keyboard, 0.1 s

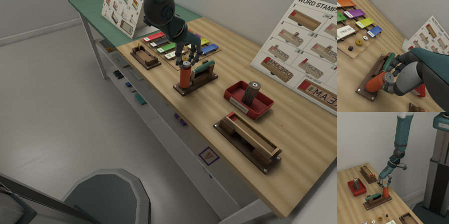R 63 372 530, -1 100 0, 84 0 55, 29, tips 15 25 124, 26 69 125, 5 68 125. Base. Camera 502, -1 78 63, 100 1 0

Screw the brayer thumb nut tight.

> x6 thumb 1 4 0 index -1 -2 0 middle 0 -2 -1
